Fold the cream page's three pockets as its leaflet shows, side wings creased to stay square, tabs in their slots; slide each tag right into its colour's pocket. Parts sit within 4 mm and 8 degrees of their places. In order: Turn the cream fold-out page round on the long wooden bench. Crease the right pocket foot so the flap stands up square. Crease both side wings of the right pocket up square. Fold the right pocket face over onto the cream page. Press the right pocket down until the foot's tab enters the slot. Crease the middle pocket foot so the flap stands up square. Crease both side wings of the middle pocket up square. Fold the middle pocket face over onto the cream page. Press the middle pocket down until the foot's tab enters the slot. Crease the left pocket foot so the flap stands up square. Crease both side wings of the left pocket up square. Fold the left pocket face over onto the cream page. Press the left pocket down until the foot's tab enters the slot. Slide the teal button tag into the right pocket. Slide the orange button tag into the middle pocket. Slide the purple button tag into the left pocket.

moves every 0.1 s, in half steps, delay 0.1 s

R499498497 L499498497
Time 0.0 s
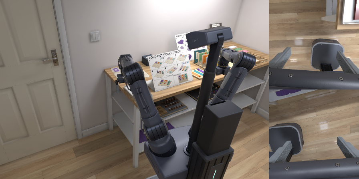C532 R664692593500600500593500537110e656615517 L492690555500600500593500537110e504616479

R499496497 L501496498
R501486498e500488500 L501486498e500488500
R501474498e499474502 L501474498e500474500
R501462498e500462500 L499462497e500462500
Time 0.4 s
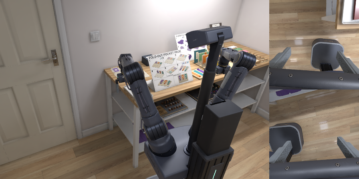C532 R664690593500600500593500537110e656614517 L492688555500600500593500537110e504615479

R498452499e500458500 L499454497e500458500
R501444498e501456498 L499446497e500456500
R499450497e500458500 L501450498e500458500
R499458497e500460500 L501458498e500460500
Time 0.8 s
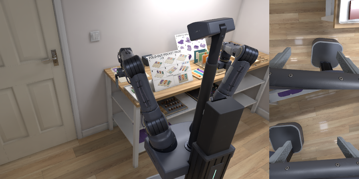C532 R664680593500600500593500537110e656605517 L492678554500600500593500537110e504606478

R498460499e500460500 L498460499e499460502
R501456498e500458500 L499456497e500458500
R501456498e500458500 L499456497e500458500
R499458497e500458500 L501458498e500458500
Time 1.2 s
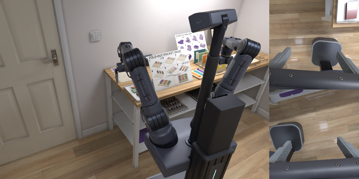C532 R664671593500600500593500537110e656596517 L492669554500600500593500537110e504597478

R499458497e500458500 L501458498e499458502
R499460497e500458500 L499460497e499458502
R501458498e500458500 L499458497e500458500
R501458498e500458500 L499458497e502458501
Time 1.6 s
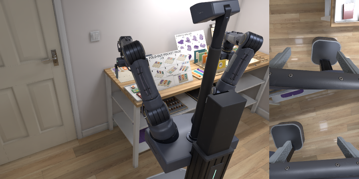C532 R663662593500600500593500537110e656587517 L492660555500600500593500537110e504588478

R499458497e500460500 L501458498e502460501
R499460497e500460500 L501460498e499460502
R499462497e499458502 L499464497e499460502
R501472498e501462503 L499474497e498462503
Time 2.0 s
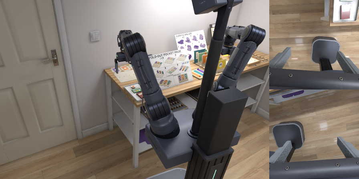C532 R664653593500600500593500537110e656578517 L492651555500600500593500537110e504579478

R499486497e501478503 L501486498e499478502
hold
L499498497
hold
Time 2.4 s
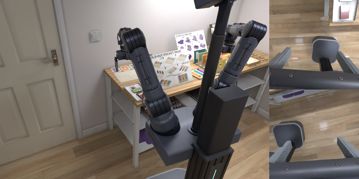C532 R664651593500600500593500537110e656573517 L492649555500600500593500537110e504574479

R501496498
L501498498500500500460
L521498491500500500460
R499498497 L555498481500500500460
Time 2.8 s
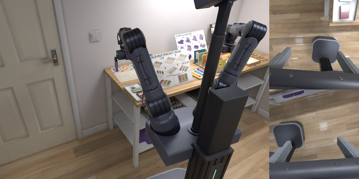C532 R664651593500600500593500537110e656573517 L492649555500600500593500537110e504574479

L586496471
L605498466500500500466
L617498461
L619498462
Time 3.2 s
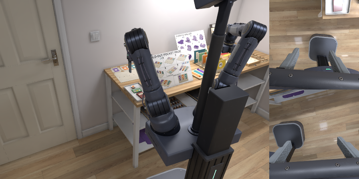C532 R664651593500600500593500537110e656573517 L511649549500600500593500537070e506573474

L613500463
L605500466
L591498469
L575498474
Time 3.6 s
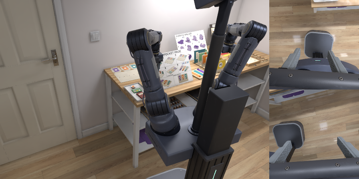C532 R664651593500600500593500537110e656573517 L535649542499600500593501537065e509571471

L550498480
L521498491
hold
hold
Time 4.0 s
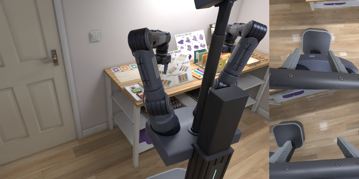C532 R664651593500600500593500537110e656573517 L544649539500600500593501537065e511571472

hold
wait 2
L499498495
hold
hold
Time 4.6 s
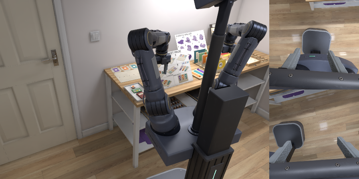C532 R664651593500600500593500537110e656573517 L544649539500600500593500537065e510571471

hold
B500501500
B503506499
B507515498
B512526496
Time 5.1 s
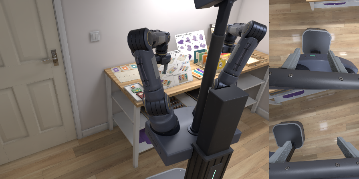C532 R663651593500600500593501537110e655573517 L543649539500600500593500537065e510571471

B516536495
B520545494
B522551493
B525556492
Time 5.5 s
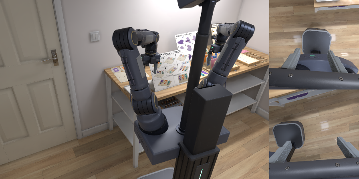C532 R646651593500600500594500535110e640573517 L525649541500600500594500535065e494571473

B526559492
B528562492
B527560492
B526557492
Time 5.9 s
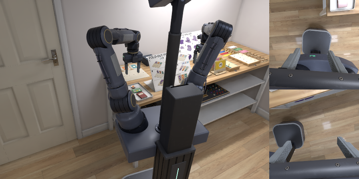C532 R620651592500600500594500533110e613573517 L499649544500600500594500533065e466571477

L504498497 B524554492
B521548493
B518541494
B514533496
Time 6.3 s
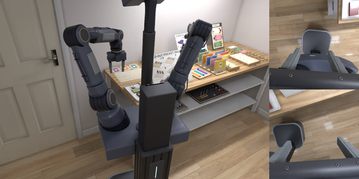C532 R599651593500600500595500531110e589573518 L476649547500600500595500531065e441571481

B510522497
B505511498
B503505499
B507508498
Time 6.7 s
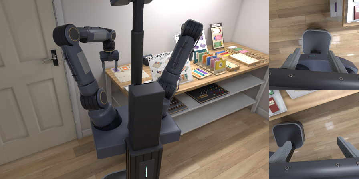C532 R591651593500600500595500530110e578573518 L467649548500600500595500530065e429571482

B516516496
B525526494
B532534493
B538540491
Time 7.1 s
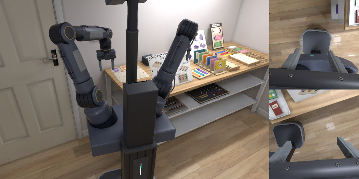C532 R583651597500600500596500529110e571573521 L459649553500600500596500529065e422571487

B542543490
B544545489
B544546489
B545547488
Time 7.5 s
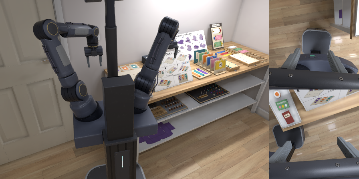C532 R563651606500600500597500526110e549573531 L438649567500600500597500526065e400571501

B541543490
B537539491
B532533492
B524525494
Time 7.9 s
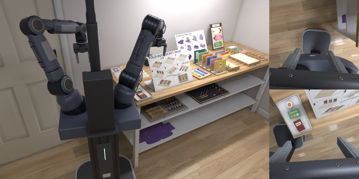C532 R544651616500600500597500523110e528573541 L418649580500600500597500523065e377571516

B517518496
B509510498
B506503499
B512502498
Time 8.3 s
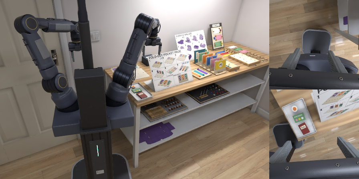C532 R537651619500600500598500522110e518573545 L410649585500600500598500522065e367571523

B524505496
B536508495
B545510494
B553512492
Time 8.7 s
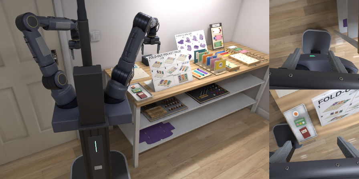C532 R534651629500600500598500521110e515573554 L407649596500600500598500521065e364571532

B559513491
B562514491
B565514491
B564514490
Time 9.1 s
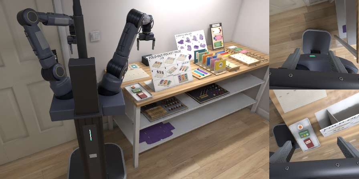C532 R526651650500600500598500518110e505573575 L398649621500600500598500518065e354571557

B560513491
B554512492
B548511493
B538509495
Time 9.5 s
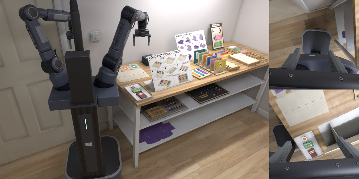C532 R519651672500600500599500515110e496573597 L390649646500600500599500516065e344571584

B527506496
B515504498
hold
hold
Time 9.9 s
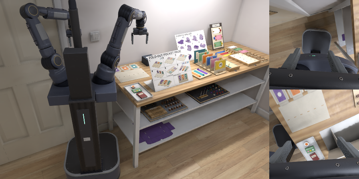C532 R516651681500600500599500514110e491573608 L387649656500600499599500515065e339571596

hold
hold
hold
hold
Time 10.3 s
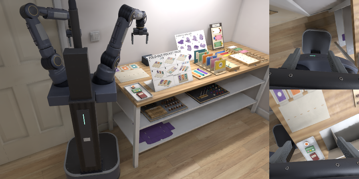C532 R516651680500600500599500514110e491573608 L387649655500600500599500515065e339571597

hold
hold
E487508
E461523
